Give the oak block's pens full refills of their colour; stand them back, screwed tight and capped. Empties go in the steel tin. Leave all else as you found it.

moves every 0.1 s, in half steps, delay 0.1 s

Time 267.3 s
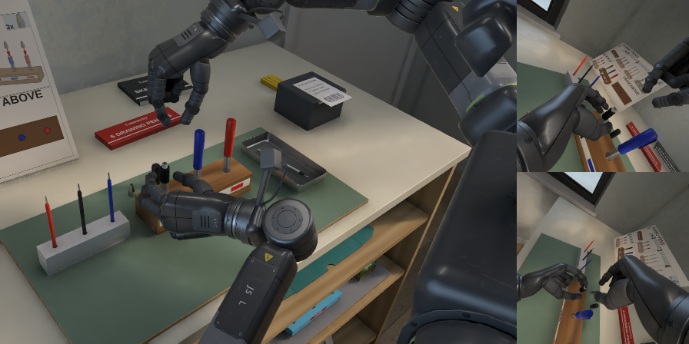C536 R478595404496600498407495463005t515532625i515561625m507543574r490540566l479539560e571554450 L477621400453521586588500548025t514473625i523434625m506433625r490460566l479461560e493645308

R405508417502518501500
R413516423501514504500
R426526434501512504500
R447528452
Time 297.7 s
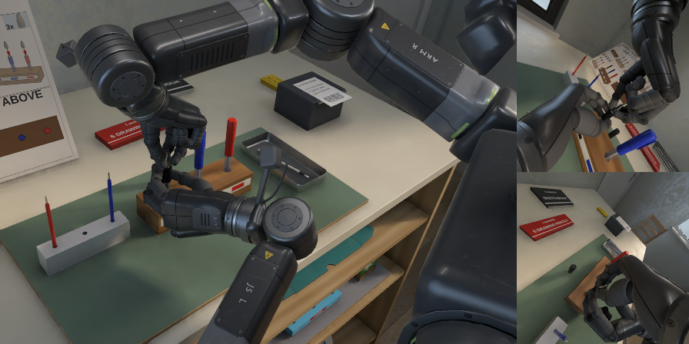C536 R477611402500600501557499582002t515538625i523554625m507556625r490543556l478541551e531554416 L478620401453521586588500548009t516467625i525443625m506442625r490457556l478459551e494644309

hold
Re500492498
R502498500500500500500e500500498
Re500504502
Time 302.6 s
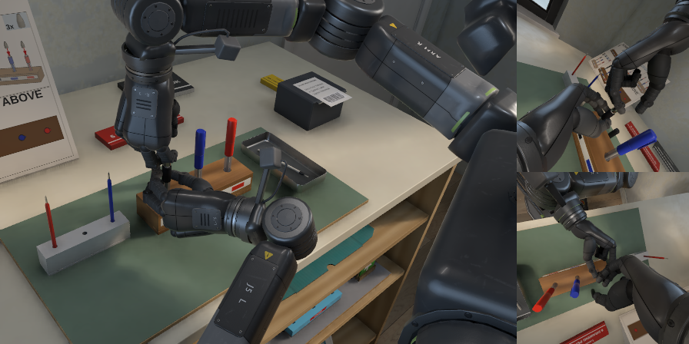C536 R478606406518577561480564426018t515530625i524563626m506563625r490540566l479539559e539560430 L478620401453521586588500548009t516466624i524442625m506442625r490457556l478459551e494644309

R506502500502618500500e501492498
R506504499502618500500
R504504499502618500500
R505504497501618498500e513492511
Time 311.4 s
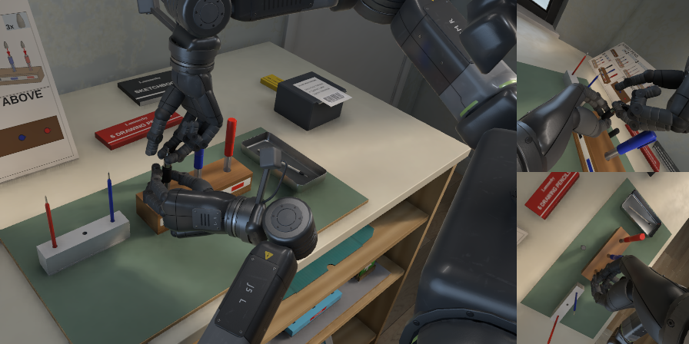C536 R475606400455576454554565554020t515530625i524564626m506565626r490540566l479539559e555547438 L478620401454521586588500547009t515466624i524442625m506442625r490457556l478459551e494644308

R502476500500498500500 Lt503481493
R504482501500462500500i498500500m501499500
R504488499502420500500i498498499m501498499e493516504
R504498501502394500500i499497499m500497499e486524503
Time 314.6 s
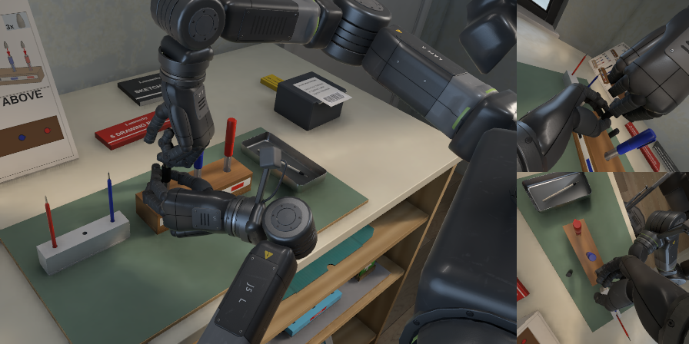C536 R475607404441577525570564468016t515530625i524561625m506561624r490540566l479539559e546566439 L478620401453521586588500548009t515466624i524442625m505442625r490457556l478459551e494644308

R501504504501616498500i500503501m501506503
R503504503502618500500m501507503
R505504503502618500500i500504501e482490478 Lt501480493
R505504503502620500500m501507503
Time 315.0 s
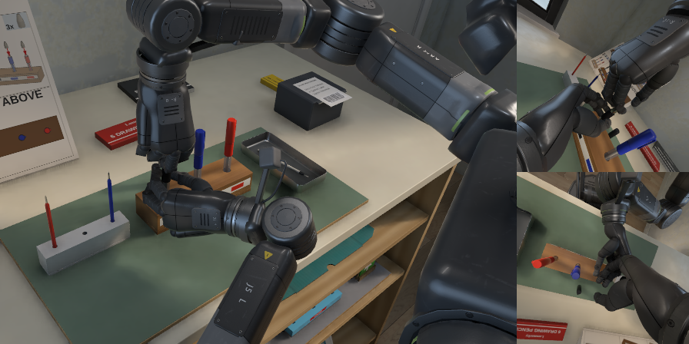C536 R476607405478577560527564428016t515530625i524562625m506561624r490540566l479539559e541564434 L477620401453521586588500548009t515466624i524442625m505442625r490457556l478459551e494644309

R505504503502618500500m501508503
R505504503502616500500
R506504500502616500500i500504501e496492493
R506504500502618500500i499503501
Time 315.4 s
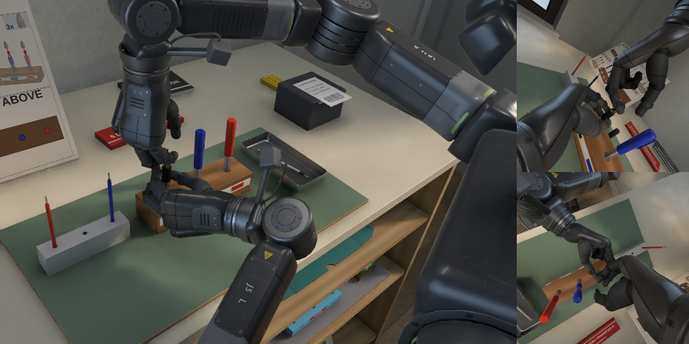C536 R479607406528577557467564430018t515530625i524563625m506563625r490540566l479539559e538562430 L477620401454521586588500548009t515466624i524442625m505442625r490457556l478459551e494644309

R506504499502618500500
R506506499502618500500i499503501
R506506499502618500500m502506503e514496515
R503504497501618498500
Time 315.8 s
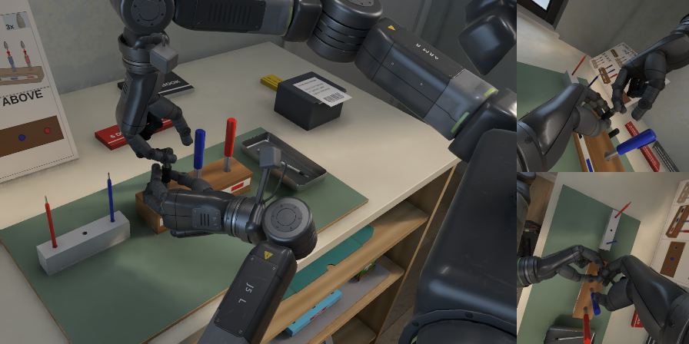C536 R481607404561577519427564476018t515530625i524563626m506564625r490540566l479539559e539561431 L478620401454521586588500548009t515466624i524442625m505442625r490457556l478459551e494644309

R503504497501618498500
R503506497501616498500e522494521
R503506497501618498500i499503500
R501506498501618498500m501505502e528482520
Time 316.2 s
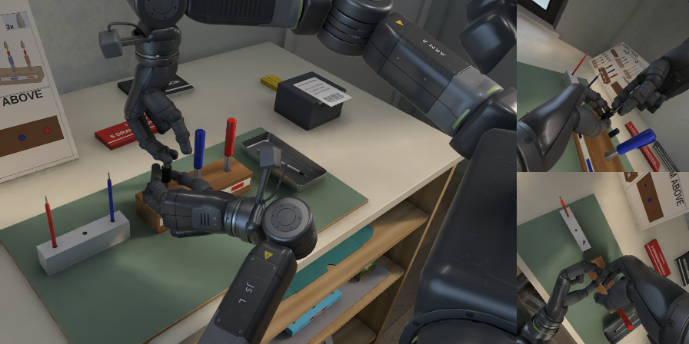C536 R481606401556577469432564536018t515530625i524563626m506564626r490540566l479539559e543560435 L478620401454521586588500548009t515466624i524442625m505442625r490457556l478459551e494644308

R501506498501618498500m501505501
R500504498501618498500i498504501
R500504498501618498500
R500504498500618498500e523480509 Le498500499
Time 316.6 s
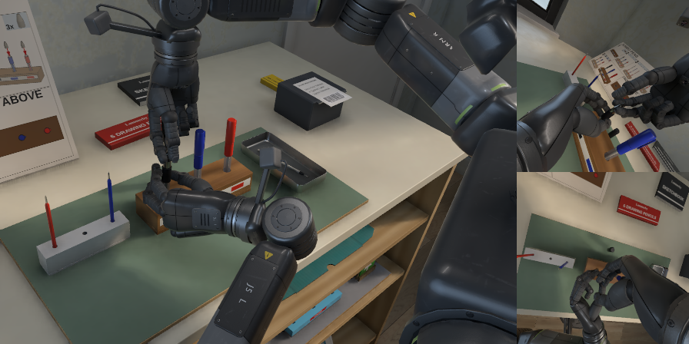C536 R479607399516576438479564574018t515530625i524563625m506564625r490540566l479539559e550556439 L478620401454521586588500548009t515466624i524442625m505442625r490457556l478459551e494644308

R500504498500618498500
R500504500500618498500
R498504500499614496500e506472490
R500504500499578496500i498505501 Lt503481493m500505498
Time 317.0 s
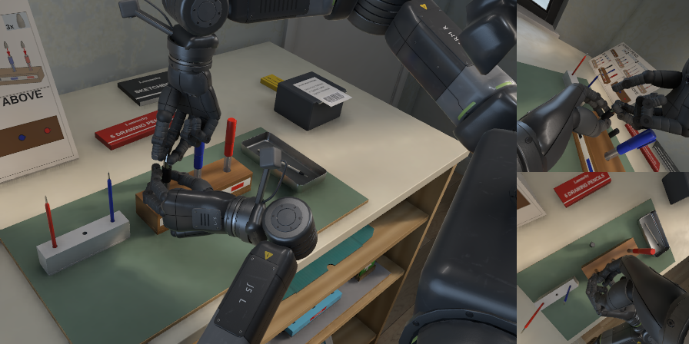C536 R476607399466576444539565566018t515530625i524562625m506563625r490540566l479539559e554552440 L478620401454521586588500548009t515466624i524442625m505442625r490457556l478459551e494644308

Rm502505502
hold
hold
R502492500
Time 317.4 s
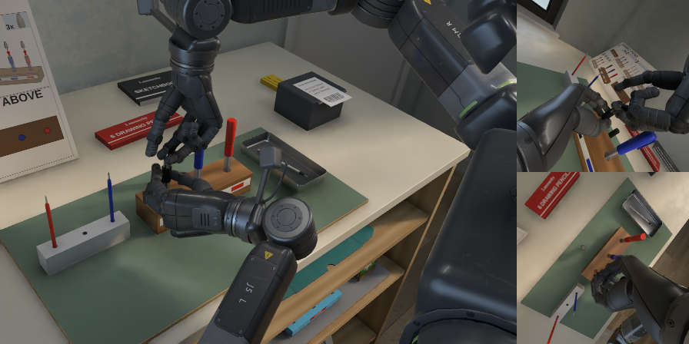C536 R475607400455576454554565554018t515530625i524562625m506563625r490540566l479539559e554549439 L478620401454521586588500548009t515466624i524442625m506442625r490457556l478459551e494644308

R502482500i499506501
R502476500502502500500
R504476499502496500500i498502500
R504484499500458500500m501500500
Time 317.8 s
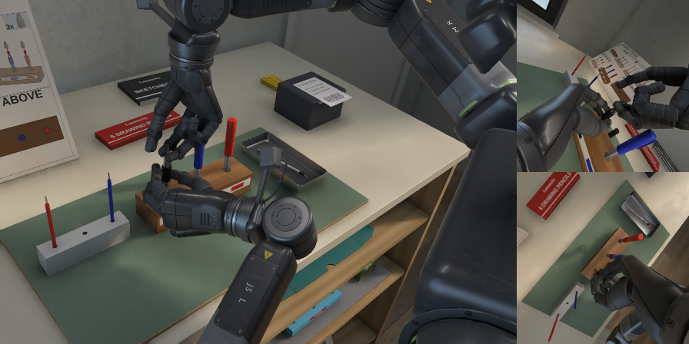C536 R476604400456577453553564555023t515530625i523568626m507568627r490540566l479539559e554548438 L478620401454521586588500548009t516466624i524442625m506442625r490457556l478459551e494644308

R504492499500416500500i499499499m501499499
R502500501500392500500i499498499m500498499e486526503
R504500499500386500500m500498499
R503498497500386500500i500498500m500498499
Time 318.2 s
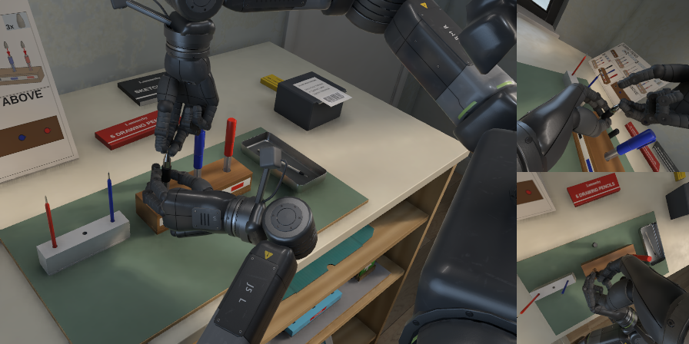C536 R477603400488576437515565575021t515530625i522566625m508566626r490540566l479539559e553551440 L477620401453521586588500548008t516465624i524442625m506442625r490457556l478459551e494644308

R505498497500386500500i500498500m499498499
R505498497500386500500i500497500m499498499e471516483
R505500497500384500500i500497500
R504500499500384500500i501497499
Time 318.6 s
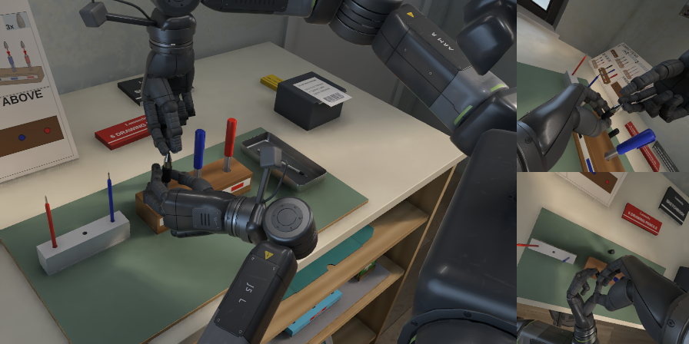C536 R480603400542576451450565558019t515530625i523565626m507564625r490540566l479539559e546556436 L478620401453521586588500548009t516466624i524442625m506442625r490457556l478459551e494644309

R504500501500386500500i501497499e471510476
R502498501500386500500 Lt501481493
R502498500500386502500i500499500
R502500500498384500500
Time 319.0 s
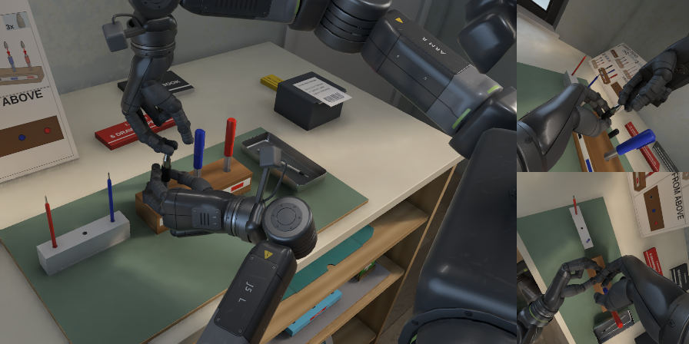C536 R481603402564576490425565511018t515530625i524562625m507564625r490540566l479539559e542558433 L477620401453521586588500548009t516465624i524442625m506442625r490457556l478459551e494644308

R500500502500386500500e483506484
R499498502500388500500
R500498500500386500500i500501501
R500498500498386500500e498502499 Li497510496
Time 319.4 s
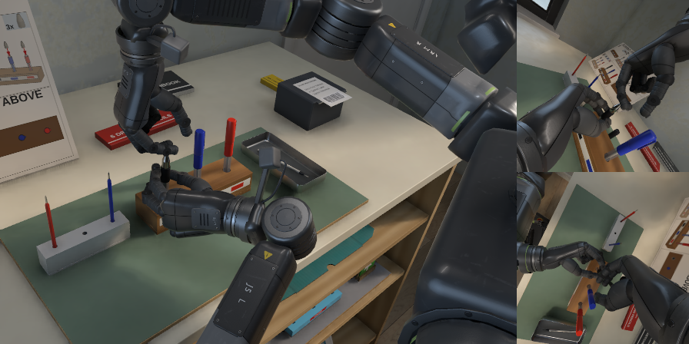C536 R480603405552576539439565453018t515530625i524562625m507564625r490540566l479539559e539560429 L477620401453521586588500548008t516465624i524442625m506442625r490457556l478459551e494644308

R498500500498384500500i500501500
R498498500500386500500
R500500498500386500500
R500498498500386500500e513508517
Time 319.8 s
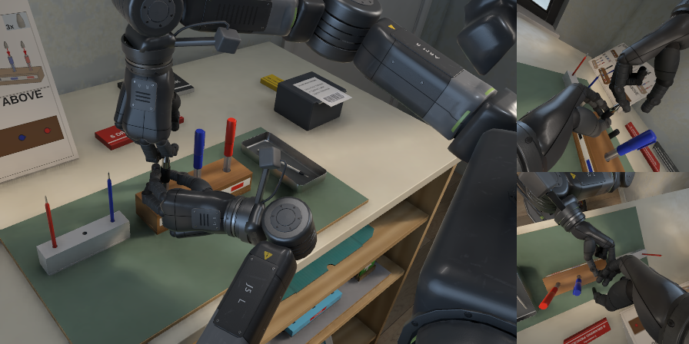C536 R478603406507577564492564424018t515530625i524563625m507563625r490540566l479539559e539561430 L477620401453521586588500548008t516465624i523442625m506441625r490457556l478459551e494644308

R498498499500386500500
R499498496500386500500m500501501
R499500496500384498500e520512524
R501508496500384498500
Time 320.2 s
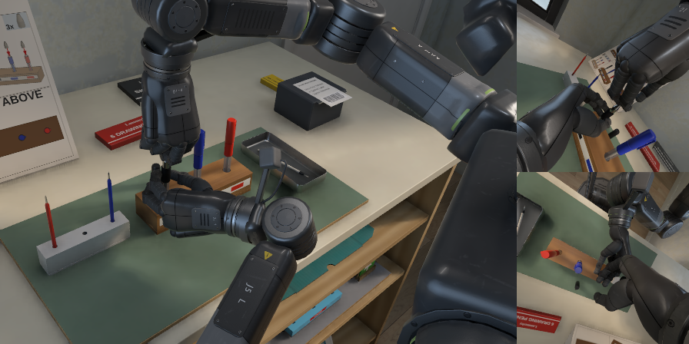C536 R475604405454577545555564446018t515530625i524563625m506562625r490540566l479539559e543564435 L477620401453521586588500548009t515465624i523442625m506441625r490457556l478459551e494644309

R501514496500390500500m500502501 Lt500481494i499509497
R500520498500428500500
R498522500500476500500m500505502
R500514500500534498500e492500494
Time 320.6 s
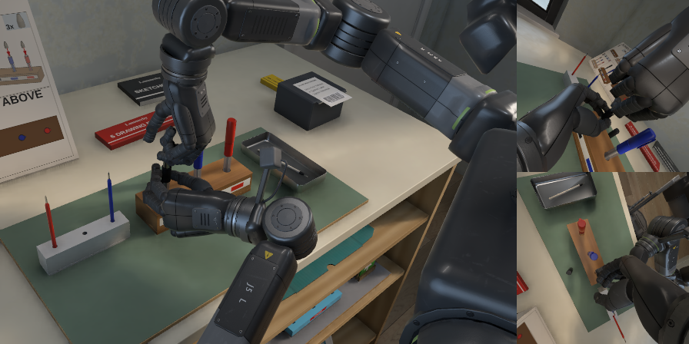C536 R474606403438577516574564480017t515530625i524563625m506561625r490540566l479539559e546567439 L478620401453521586588500548009t515465625i523442625m506441625r490457556l478459551e494644308

R500508502501576498500m501505502e485488483
R500504502502598500500i500503501m501506502e480488478
R501504504502604500500
R503510503500608500500i500504501m501507502
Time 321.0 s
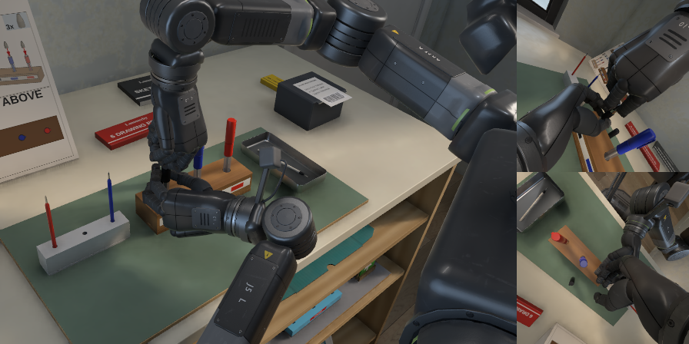C536 R475607405454577544555564447016t515530625i524561625m506561625r490540566l479539559e543565436 L477620401453521586588500548009t515465625i523442625m506441625r490457556l478459551e494644309

R505514503502610500500e483500482
R505518503502612500500e485498483
R505520503502612500500m502509504e488500486
R505520505502616500500i500507502m502510504e491500490
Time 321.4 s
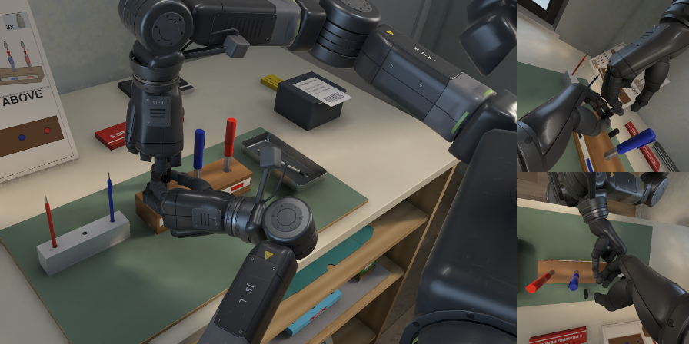C536 R477608405497577563504563423014t515530625i524559624m505559623r490540566l479539559e539565432 L478620401453521586588500548009t515466625i523442625m506441625r490457556l478459551e494644309

R507518504501620498500m502512505
R507518504501624498500i500510503m503513506
R507516504503624497500i500512503m503513506
R509516502503624497500i499513503m503513505e509500510
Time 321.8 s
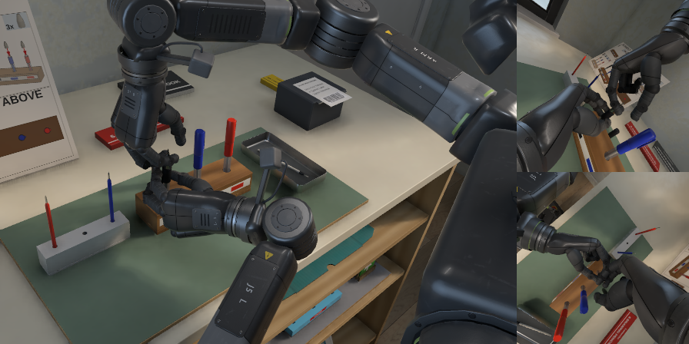C536 R480609405544578545446563444014t515530625i524557624m506561624r490540566l479539559e538564430 L478620401454521586588500548009t515465625i523442625m506441625r490457556l478459551e494644308

R506514499501616498500i499515503e514494513
R506514499501576498500i500517504e509500510
R504514499501534498500i500518504m503505502
R504514499i500519503m503503501
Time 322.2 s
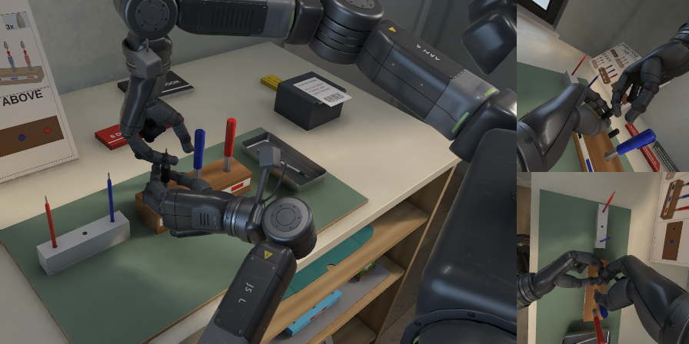C536 R481609403562577510424563487018t515530625i523557624m506569627r490540566l479539559e540563432 L477620401453521586588500548009t515465625i523441625m506441625r490457556l478459551e494644308

Ri500520503m503501501
Ri500521503m503500501
R504514499501516496500i500522503m503499500
R504512499501542496500i500523503m503498500
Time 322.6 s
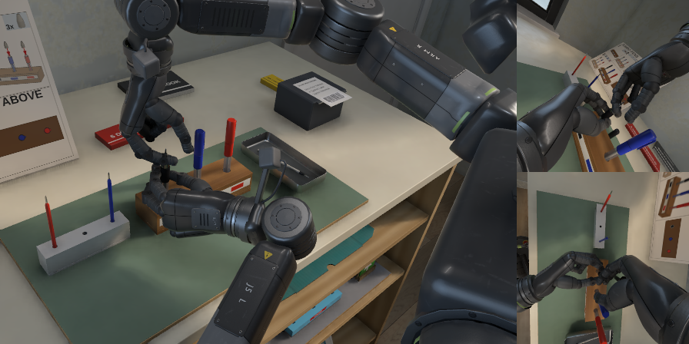C536 R481609403562578509423563489018t515530625i523558624m506569627r490540566l479539559e540563433 L477620401453521586588500548009t515465625i523441626m506441625r490457556l478459551e494644308

R504508499499562496500i500524503m503497499
R504502499499568496500i500525503m503496499
R503496497499568496500i500525503m502494499e513488509
R501490498501566498500i500524503m502492498
